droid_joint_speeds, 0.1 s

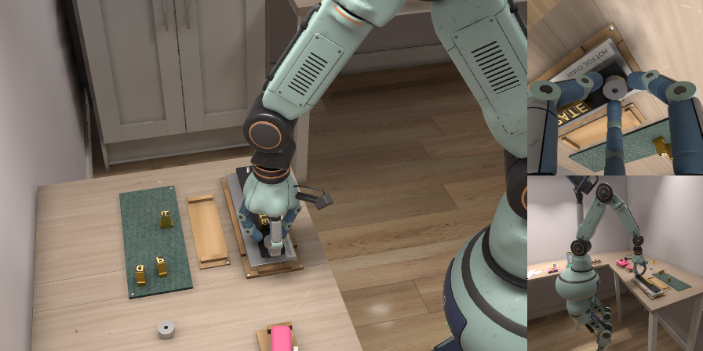R joints 8 20 124 3 28 -55, 370 -57 60, 0 0 -100, 72 69 0, 31, tips 0 -24 146, 20 12 147, -21 11 147. Torso joints 264. Base. Camera 320 775 922, 6 -76 -65, -100 -7 0

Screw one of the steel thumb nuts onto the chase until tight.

[0.00, 0.00, 0.00, 0.00, 0.01, -2.24, 0.78, 0.000, 0.000, 0.000, 0.000, 0.000, 0.000, 0.000, 0.000, 0.000, 0.000, 0.000, 0.000, 0.00]
